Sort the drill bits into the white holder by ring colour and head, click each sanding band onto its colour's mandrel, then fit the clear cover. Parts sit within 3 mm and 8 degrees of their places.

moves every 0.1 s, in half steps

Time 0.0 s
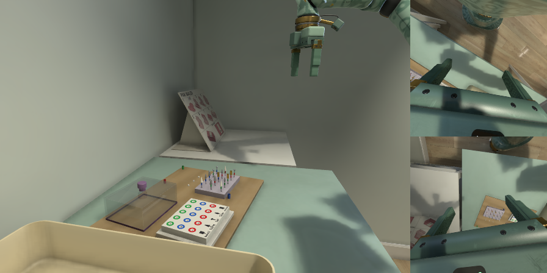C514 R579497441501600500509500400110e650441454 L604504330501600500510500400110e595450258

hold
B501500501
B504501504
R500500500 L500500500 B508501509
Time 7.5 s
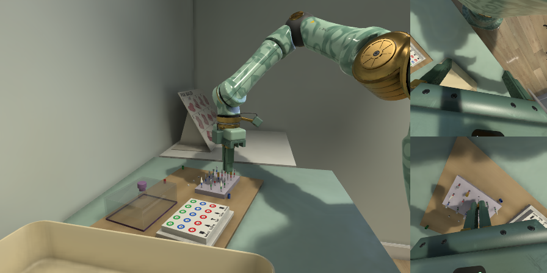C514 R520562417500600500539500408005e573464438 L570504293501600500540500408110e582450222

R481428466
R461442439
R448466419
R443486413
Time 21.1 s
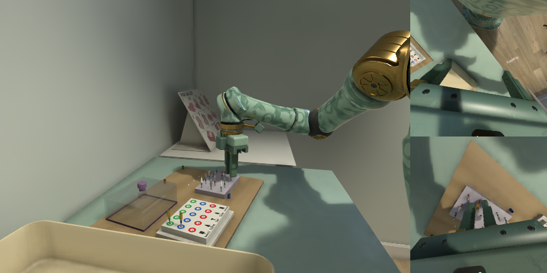C514 R523570424501600500539500408017e592533435 L570504293501600500540500408110e582450222

R502498500500500500483
hold
hold
hold
hold
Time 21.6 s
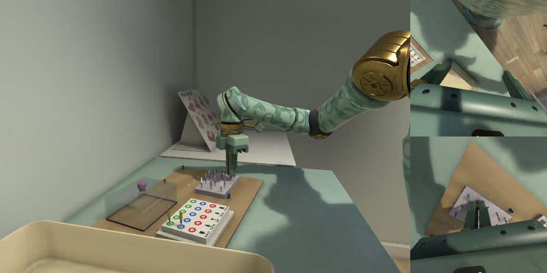C514 R523570424501600500539500408005e592533435 L570504293501600500540500408110e582450222

R500484500
R500462500
R497440494
R494426485
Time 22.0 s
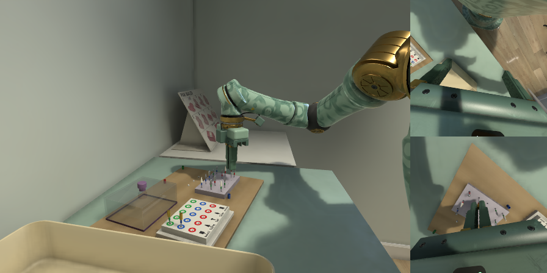C514 R523565424500600500539500408005e591527438 L570504293501600500540500408110e582450222

R484432458500500500500
R471450425e442448517
R462472402
R457488395
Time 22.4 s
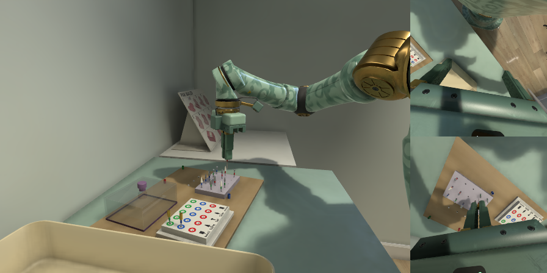C514 R518553410501600501539501408005e580515442 L570504293501600500540500408110e582450222

R456496393
R456498391
R456498391
R454498393
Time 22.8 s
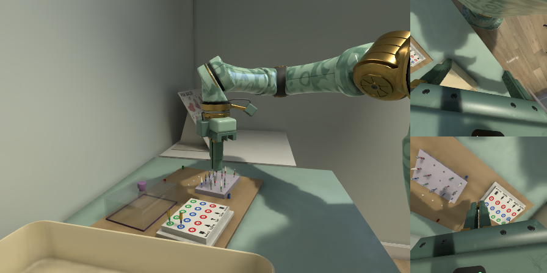C514 R509552388501600502539501408005e559498439 L570504293500600500540500408110e582450222

R454496393
R454496391
R457504399e413432416
R461516409
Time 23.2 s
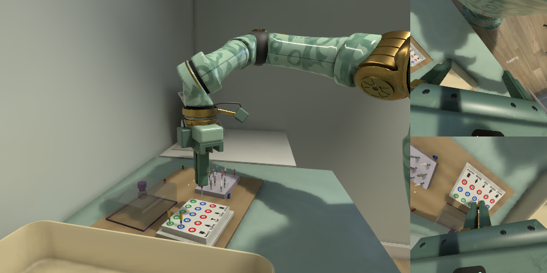C514 R501552368501600502539501408005e538477423 L570504293501600500540500408110e582450222

R472530435
R485540464
R494536489
R498522500
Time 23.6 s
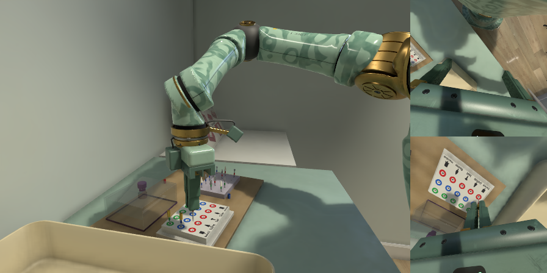C514 R497559357501600501539500408005e530475413 L570504293501600500540500408110e582450222

R498508502
hold
R500500500
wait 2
R500502500
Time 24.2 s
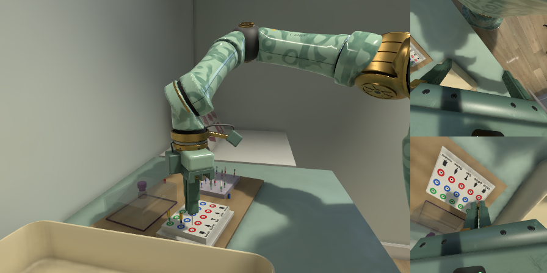C514 R496561357501600500539500408005e529476413 L570504293501600500540500408110e582450222

R500506500
R500508500
R500510500
R502510500
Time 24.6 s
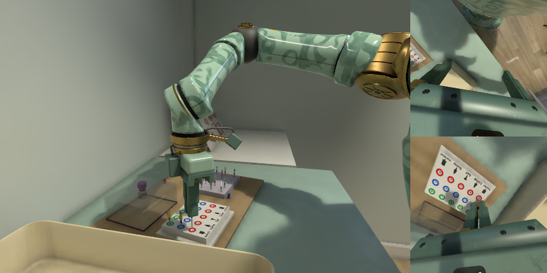C514 R496563357501600500539500408005e529476413 L570504293501600500540500408110e582450222

R502512500
R502510500
R500510500
R500510500
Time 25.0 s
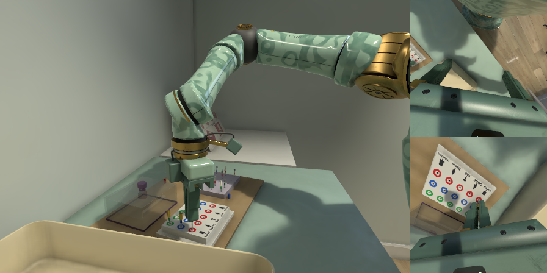C514 R496565357501600500539500408005e528477412 L570504293501600500540500408110e582450222

R500512500
R502508500
R502504500
hold
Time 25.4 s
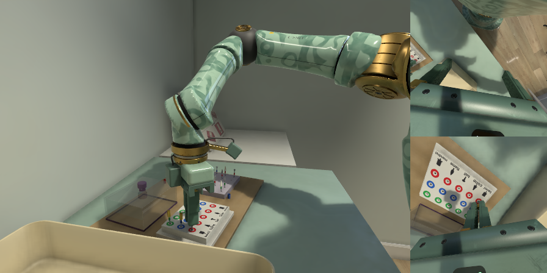C514 R496567357501600500539500408005e528478412 L570504293501600500540500408110e582450222

hold
hold
R500498500500500500512
hold
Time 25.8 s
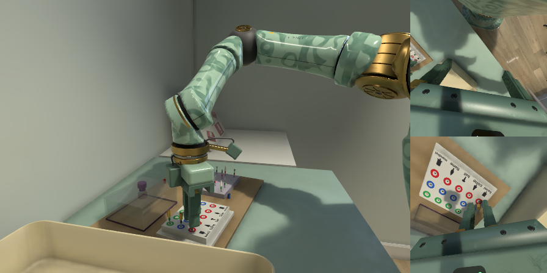C514 R496567357501600500539500408018e528478412 L570504293501600500540500408110e582450222

hold
hold
R502486500
R502464502
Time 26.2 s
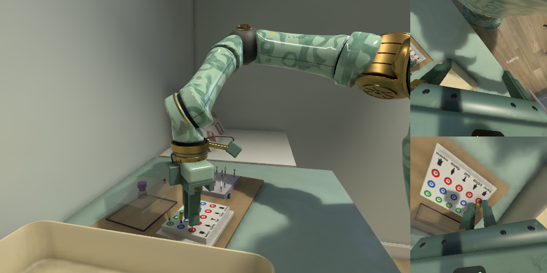C514 R496566357501600500539500408017e528477412 L570504293501600500540500408110e582450222

R507456517
R517468548e543512556
R529484577500500500500e562530576
R536494596e579550586
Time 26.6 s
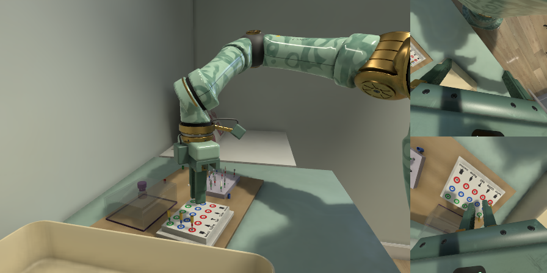C514 R499560365500600500539500408017e536479422 L570504293501600500540500408110e582450222

R541500605
R544504607
R543504605
R544504607
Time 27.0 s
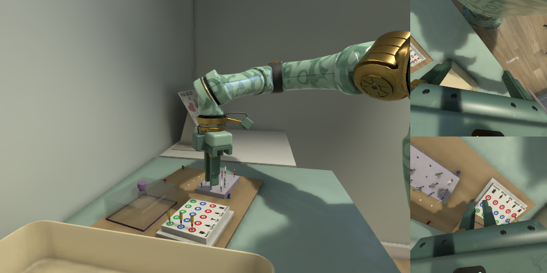C514 R508560389500600499539499408017e558498439 L570504293501600500540500408110e582450222

R541508599e602594524
R535514586e580560511
R523528559e551538503
R511546531
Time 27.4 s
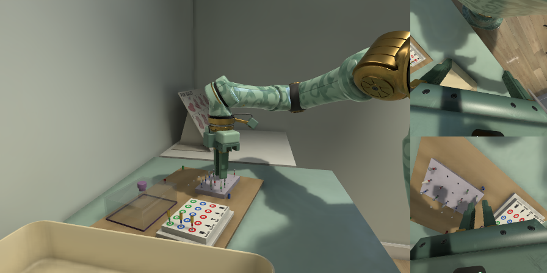C514 R514564404500600500539500408017e575513442 L570504293501600500540500408110e582450222

R503550508
R500536502
R502520500
R502508500
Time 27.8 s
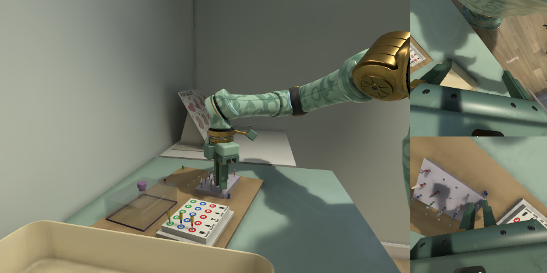C514 R514571405500600500539500408017e576516441 L570504293501600500540500408110e582450222

hold
hold
hold
R500498500500500500483
hold
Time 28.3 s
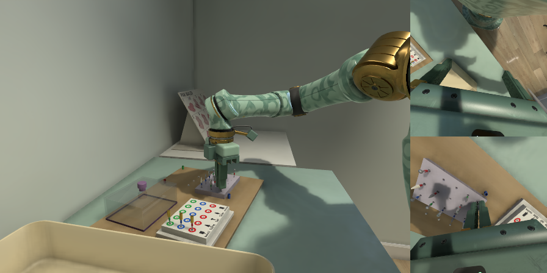C514 R514571405500600500539500408005e576516441 L570504293501600500540500408110e582450222

hold
hold
R502488500
R502468500
R497446496
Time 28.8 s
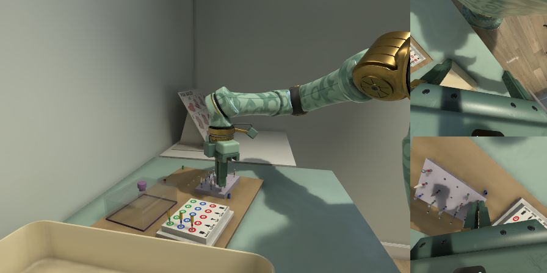C514 R514568405500600500539500408005e576515442 L570504293501600500540500408110e582450222

R492428489
R477428469
R457446442
R440466422
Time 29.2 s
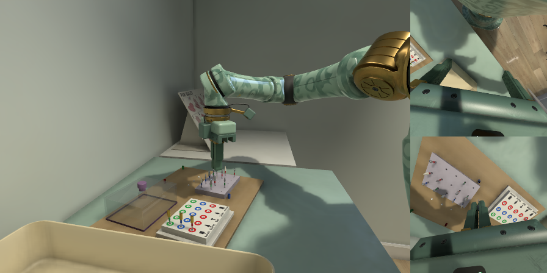C514 R509555398500600501539500408005e567505441 L570504293500600500540500408110e582450222

R437484414
R437494416
R440498418
R440504420
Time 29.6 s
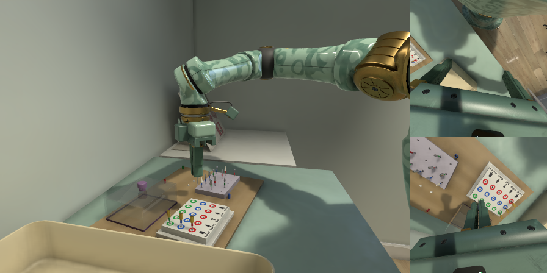C514 R497553381501600501539501408005e546485431 L570504293500600500540500408110e582450222

R442514423
R455528440
R475540465e465502465
R490538487e482516486
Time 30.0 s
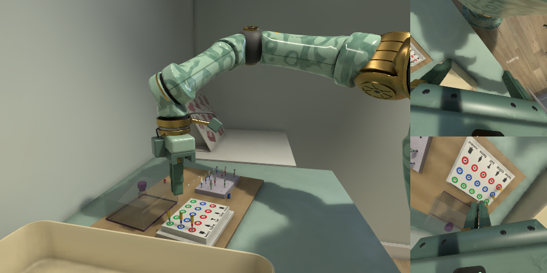C514 R488559368501600501539500408005e533478418 L570504292501600500540500408110e582450222

R498526498
R498512500
R500506502
hold
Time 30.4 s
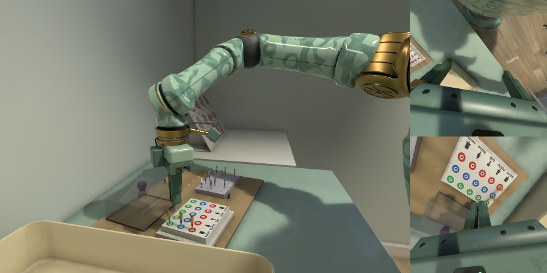C514 R487562368501600500539500408005e532479417 L570504293501600500540500408110e582450222

hold
hold
R502500500
R502504500
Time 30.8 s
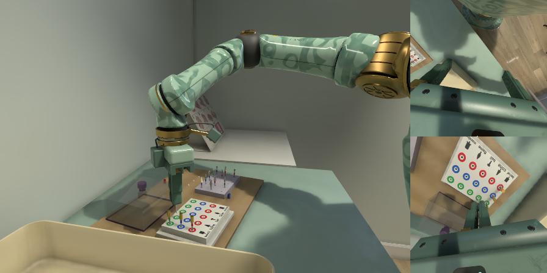C514 R487563368501600500539500408005e532480418 L570504293501600500540500408110e582450222

R502508500
R500510500
R500510500
R500510500
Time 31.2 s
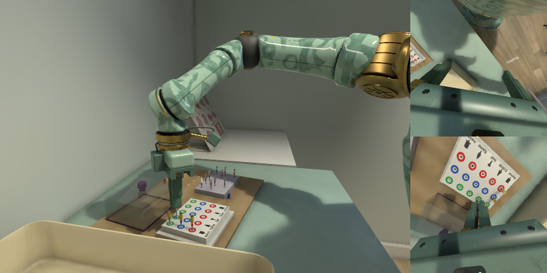C514 R487565368501600500539500408005e531480417 L570504293501600500540500408110e582450222

R502510500e495494497
R502510500e495492493
R500510500e495494493
R500510500
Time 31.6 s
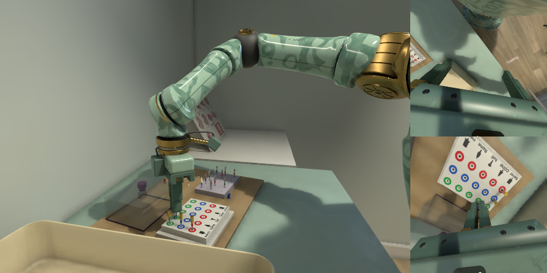C514 R487567368501600500539500408005e531479416 L570504293501600500540500408110e582450222

R502510500
hold
R500500500
hold
hold
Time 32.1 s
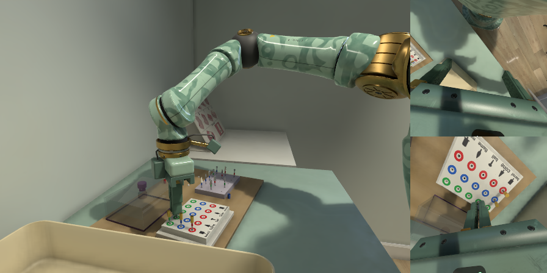C514 R487568368501600500539500408005e530479415 L570504293501600500540500408110e582450222

R502500500500500500512
hold
hold
R500498500
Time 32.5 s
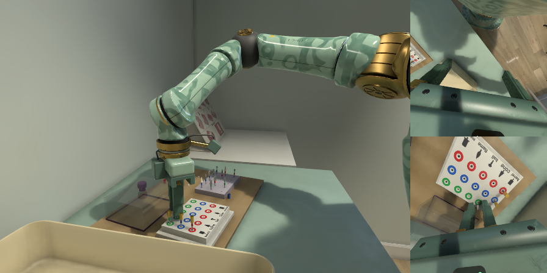C514 R487569368501600500539500408017e530480415 L570504293501600500540500408110e582450222

R500488500
R500462500
R506448513
R514458542
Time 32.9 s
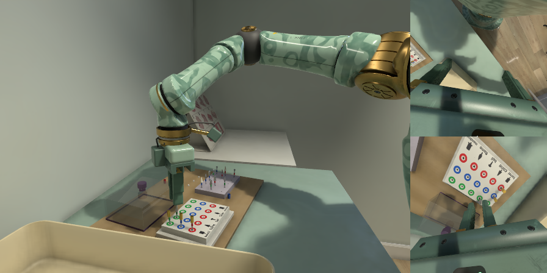C514 R488561370500600500539500408017e532477417 L570504292501600500540500408110e582450222

R524480569
R528494585
R529500589
R529502591
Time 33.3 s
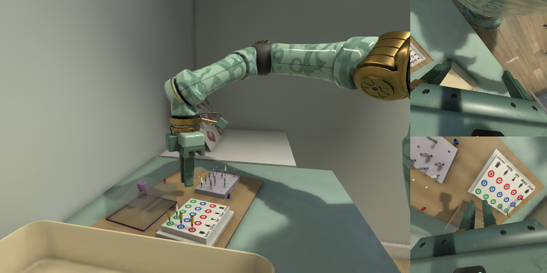C514 R493560387500600500539500408017e545484430 L570504293501600500540500408110e582450222

R531504590
R531504590
R529506587e573578530
R526512581
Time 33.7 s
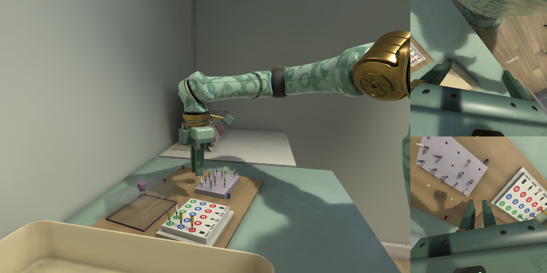C514 R499561405500600499539499408017e561501440 L570504293501600500540500408110e582450222

R522524566
R511542537
R504550512
R500540502
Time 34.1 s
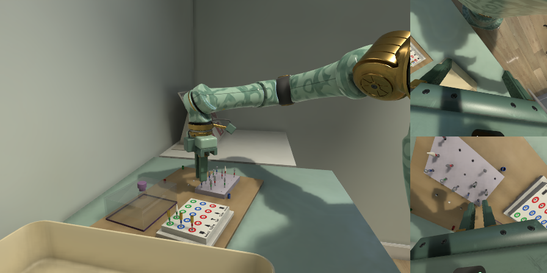C514 R501568411501600500539500408017e566508441 L570504293501600500540500408110e582450222

R500522500
R500508500
hold
hold
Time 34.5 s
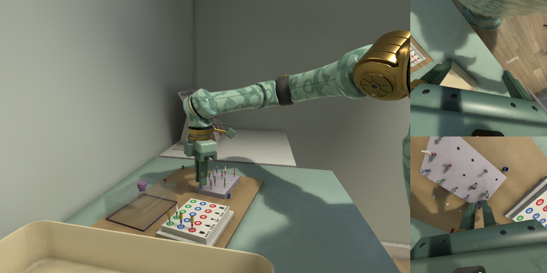C514 R501571411501600500539500408017e566508441 L570504293501600500540500408110e582450222

R502500500500500500483
hold
hold
hold
R500492500
